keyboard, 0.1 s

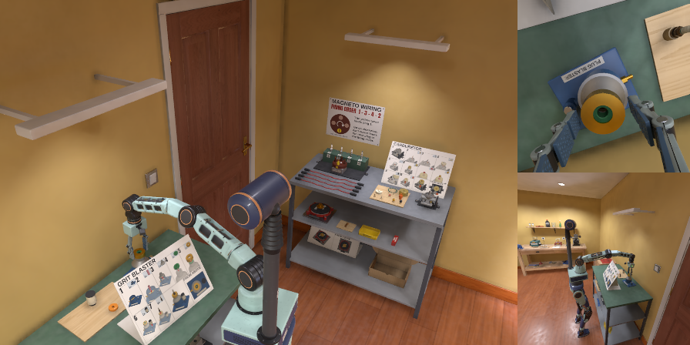R -574 1334 1618, -2 100 2, -59 0 -81, 72. Base. Camera 2307, 1 48 88, 100 -1 0

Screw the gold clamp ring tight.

-
